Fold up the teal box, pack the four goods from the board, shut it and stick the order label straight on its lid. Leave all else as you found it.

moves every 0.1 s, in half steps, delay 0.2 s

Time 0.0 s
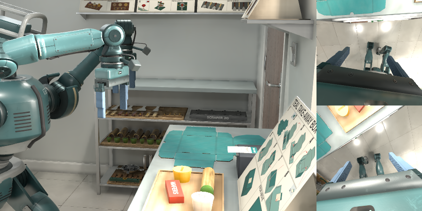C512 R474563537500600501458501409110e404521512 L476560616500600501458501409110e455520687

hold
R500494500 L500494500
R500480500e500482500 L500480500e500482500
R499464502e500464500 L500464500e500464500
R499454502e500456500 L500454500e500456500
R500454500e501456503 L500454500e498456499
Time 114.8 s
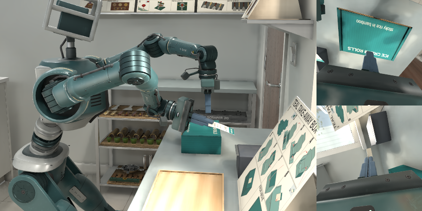C512 R550583586590522463479597508000e491530544 L553583628505600499511500599000e503524686

R472514621498498495500e504474659
R478518614497498496500e494494640
R482520596e494514609
R486514576499498497500
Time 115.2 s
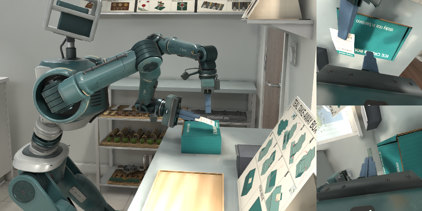C512 R542586613591519464483598507000e497524577 L553583628505600499511500599000e503524686

R493508541
hold
hold
hold
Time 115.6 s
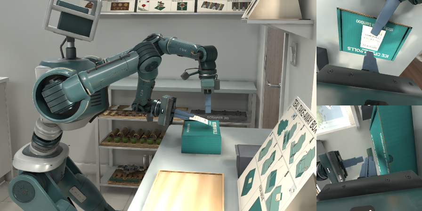C512 R539589630592517464484599506000e496528595 L553583628505600499511500599000e503524686

R504506502 L504518502501500503500
R508514502 L506536505502498505500
R511518501 L508544506501498507500
R508516502 L506542505499498506500
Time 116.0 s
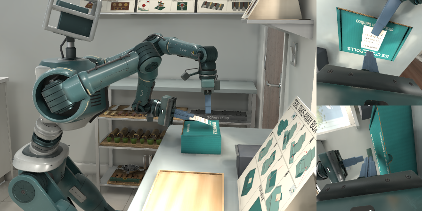C512 R539589630592517464484599506000e496528595 L554584628504600499511500599000e503525686

R505510503 L503536504
R502504501 L502532501
L500528500
L498524499
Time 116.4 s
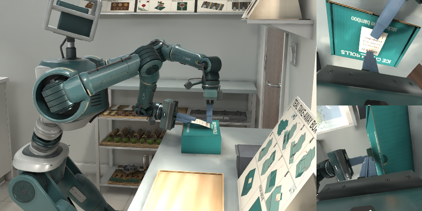C512 R541593630592517464484599506000e496531596 L555594629500600500510500600000e506530686

L500514500
hold
L502512501502500501500
hold
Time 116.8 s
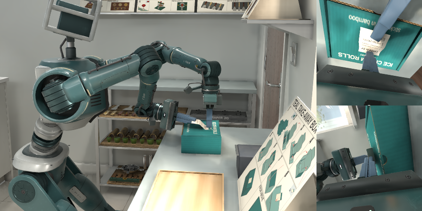C512 R541593630592517464484598506000e497531596 L555597629501600499510501600000e506531686

hold
R500496500500500500512
R500494500
hold
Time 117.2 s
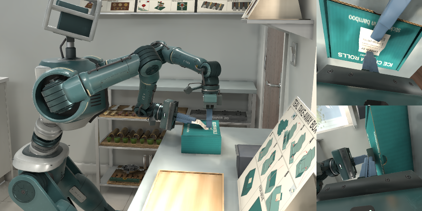C512 R541593630592517464484598506000e497531596 L555597629500600500510500600000e506532686

R497500501
R472496511
R449488517501500503540 L497508501
R445478490504496513540 L486494502
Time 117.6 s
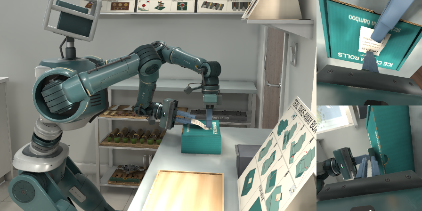C512 R540592630592517464484598506012e496530596 L555597629501600500510500600000e506532686

R448468456507492526540e487434428 L471480503
R452462440508490533536e464404417 L466482501
R454460436508488533500e451404403 L468498502
R460464433508488533500e453432375 L481516502
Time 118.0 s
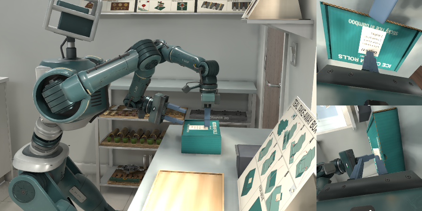C512 R529588628591528468473596508039e495523590 L552596629500600500510500600000e505529688

R470466426507490535500e455460354 L496522500
R479466422509490536500e451490336 L500516500
R484468422509490536500e443512334 L497504501
R486470421507490535500 L485490503
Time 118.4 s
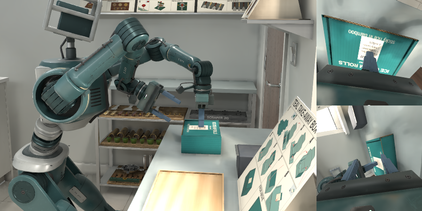C512 R520579613583552478449586510066e484507564 L547598630500600500510500600000e505528690

R486470421508490533500 L470478505
R484468422508490533500 L467482503
R485470427507490530500 L468500502
R492482453503492520500 L482518500
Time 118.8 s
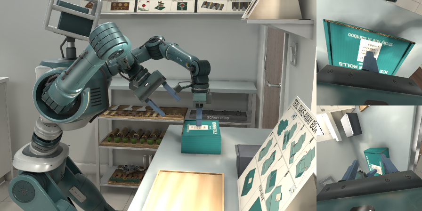C512 R517572596568573489428569510066e469512530 L544595630500600500510500600000e504526692

L495526502
L499518502
L502506501
hold
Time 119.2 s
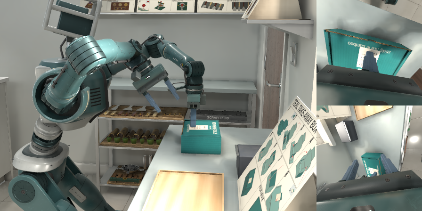C512 R515567586557582495418557508066e459519517 L540598630500600500510500600000e504525694

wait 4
R503500499
hold
hold
hold
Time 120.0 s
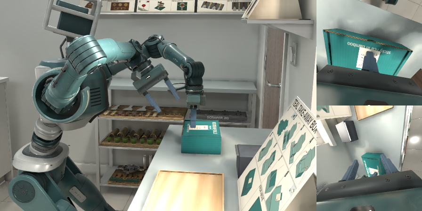C512 R515567586557582495419558507066e460519517 L540598630500600500510500600000e504525694

L499466506500502496540
L496430516499504488540
L489418535498506486540e464444544
L483428556500506487540
L481434564500506487540
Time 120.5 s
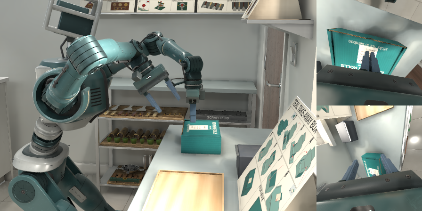C512 R516567585557582495418557508066e460519517 L540591632505600499511500599008e501521697

L480436566500506487540
L480436566500506487500
L480442562499506488500
L487464538
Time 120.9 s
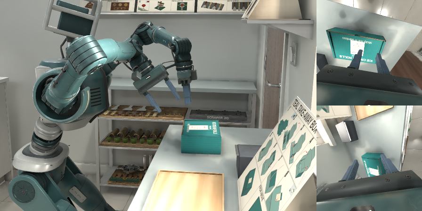C512 R516567586557582495418557508066e460519517 L536577643514599499515499599040e492511712

L495488513501500498500
hold
hold
hold
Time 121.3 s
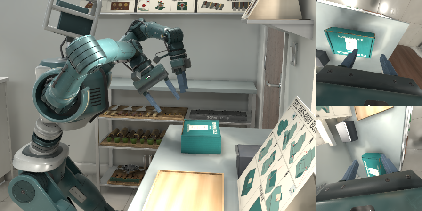C512 R515567586557582495419557508066e460519517 L532567654521598498518499598066e485509721

hold
hold
hold
hold
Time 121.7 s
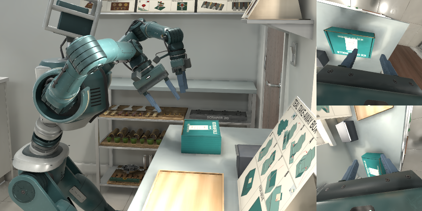C512 R515567586557582495418557508066e460519517 L533567654521598498518498598066e485509721

hold
hold
hold
hold
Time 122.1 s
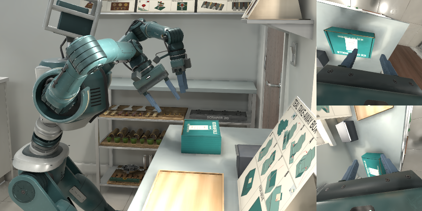C512 R515567586557582495418557508066e460519517 L533567654521598498518498598066e485509721

done
